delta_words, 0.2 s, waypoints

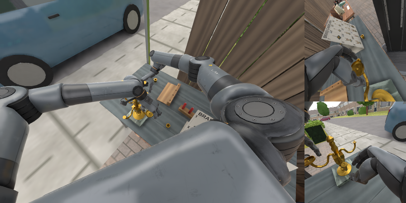R -39 588 442, 4 71 -71, -100 0 -5, 26, tips 16 26 124, 25 68 125, 6 68 125, -13 40 67. L -15 558 253, -3 100 3, -89 -4 45, 67, tips 17 -5 124, 27 -88 125, 6 -88 125, -13 -40 66. Base. Head -23 59. Camera 751, 0 86 51, 100 0 0

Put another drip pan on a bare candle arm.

R left 5 up 21 away 13 tipaway 2 tipleft 1 open 1t500500500i500500500m500500500r500500500 L up 20 near 1 open 1t500500500i500500500m500500500r500500500 B500500500
